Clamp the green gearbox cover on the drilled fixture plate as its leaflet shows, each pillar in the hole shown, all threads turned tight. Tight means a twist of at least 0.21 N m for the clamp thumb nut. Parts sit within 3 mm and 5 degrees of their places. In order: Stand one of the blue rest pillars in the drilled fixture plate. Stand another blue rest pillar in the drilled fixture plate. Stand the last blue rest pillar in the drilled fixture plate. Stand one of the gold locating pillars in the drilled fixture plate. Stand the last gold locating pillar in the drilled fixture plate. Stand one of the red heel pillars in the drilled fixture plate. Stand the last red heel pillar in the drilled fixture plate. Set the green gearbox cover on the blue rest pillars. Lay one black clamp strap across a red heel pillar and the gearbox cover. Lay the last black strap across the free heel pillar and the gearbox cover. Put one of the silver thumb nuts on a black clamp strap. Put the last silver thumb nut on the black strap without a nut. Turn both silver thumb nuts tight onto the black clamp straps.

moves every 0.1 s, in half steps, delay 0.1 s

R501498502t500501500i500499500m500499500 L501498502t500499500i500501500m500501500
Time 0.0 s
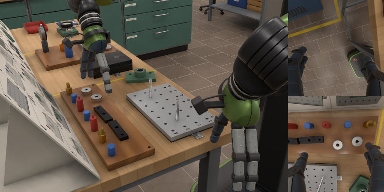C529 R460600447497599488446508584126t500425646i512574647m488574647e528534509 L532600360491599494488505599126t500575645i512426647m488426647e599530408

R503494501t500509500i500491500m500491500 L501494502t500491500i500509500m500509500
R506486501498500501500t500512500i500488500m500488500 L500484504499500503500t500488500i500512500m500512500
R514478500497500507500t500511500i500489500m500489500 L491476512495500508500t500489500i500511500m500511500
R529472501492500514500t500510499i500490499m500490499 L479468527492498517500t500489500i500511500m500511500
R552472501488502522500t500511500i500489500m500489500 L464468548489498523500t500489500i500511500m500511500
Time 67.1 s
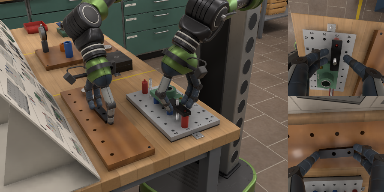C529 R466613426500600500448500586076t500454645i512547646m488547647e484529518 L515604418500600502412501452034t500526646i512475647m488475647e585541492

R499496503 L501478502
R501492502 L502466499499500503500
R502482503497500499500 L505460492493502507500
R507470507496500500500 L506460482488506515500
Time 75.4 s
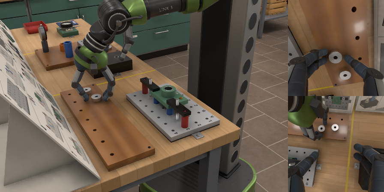C529 R470589475465589470435500576076t500453646i512546647m488546647e508537586 L458612447500600500401500485036t500527645i512474647m488473646e555537477

Rt500512500i500488500m500488500 Lt500496500i500505500m500504500
Rt500512500i500488500m500488500 Lt500496500i500505500m500504500
Rt500504500i500497500m500497500 Lt500496500i500505500m500504500
Rt500503500i500498500m500498500 Lt500496500i500505500m500504500
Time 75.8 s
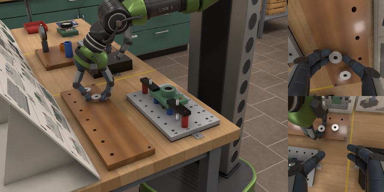C529 R470589475465589470435500576047t500468646i512532647m488532647e508537586 L458612447500600500401500485026t500522645i512480647m488478646e555537477

Rt500503499i500498499m500498499 Lt500501500i500501500m500504500
Rt500509498i500493499m500493499 Lm500504500
Rt500502500i500499500m500499500 Lt500499500i500502499m500499500
Rt500506499i500496500m500496500 Lt500493498i500505498m500502499
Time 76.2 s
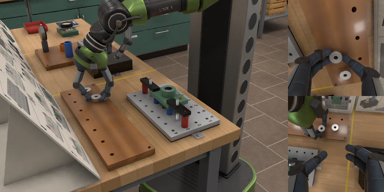C529 R470589475465589470435500576038t500473645i512528646m488528646e508537586 L458612447500600500401500485025t500523646i512481647m488482646e555537477

Rt500497501i500500501m500500501 Lt500489497i500508498m500504499
Lm500506498
Li500508498m500507498
L501496502i500509497
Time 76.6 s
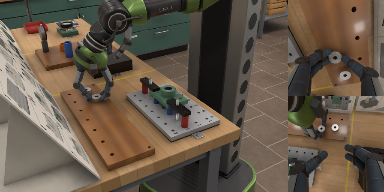C529 R470589475465589470435500576039t500472645i512528647m488528647e508537586 L458612447500600500401500485022t500520645i512481647m488481646e555537477

L501490502t500491497
R500500500500498500500 L504480500499500503500
R495502496502492499500 L510470496499498506500
R486508490507484496500 L522464491496496512500
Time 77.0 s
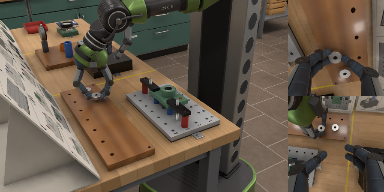C529 R470589475465589470435500576040t500471646i512528647m488528647e508537586 L458610447500600500401500485021t500520645i512481647m488482646e555537477

R476514480511472495500 L540464485493494519500
R469520472516462492500 L561466474489492528500
R462522465519454493500 L581470464486488535500
R458524463522450493500 L597472456486486535500
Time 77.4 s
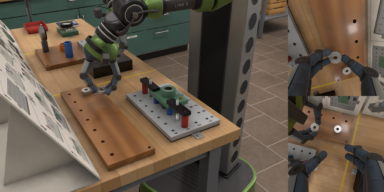C529 R466592471473592470423498564040t500471646i512528647m488528647e507539578 L465605444488599495402487482021t500520645i512481647m488482646e566540480

R455524462524450497500 L609474451487484529500t500489496i500511496m500509497
R456524464526450496500 L614472448488482519500t500488496
R456524464527452495500 L615472447492480510500
R457524465530452491500 L613470446497480499500
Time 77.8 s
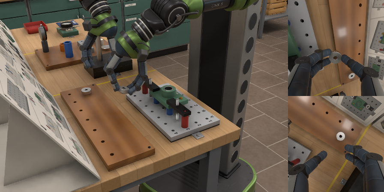C529 R458597465483596477408493538040t500471646i512528647m488528647e499541560 L482600435473595486408470474021t500519645i512482647m488482646e586541489

R460522466532456487500 L613472446503482489500
R465522470531460485500 L607472448511482479500
R471522476528468485500 L600474449517484471500
R478520483523476488500 L587480455522484467500
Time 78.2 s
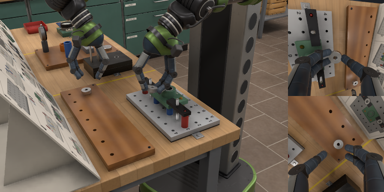C529 R452601459494599491401495512040t500471646i512528647m488528647e486538541 L501595426480597486410477464021t500519645i512482647m488482646e593539497

R488518491514484492500 L573488462523488469500
R493512497507492496500 L551496473519490474500
L533502484513494483500
L517504494
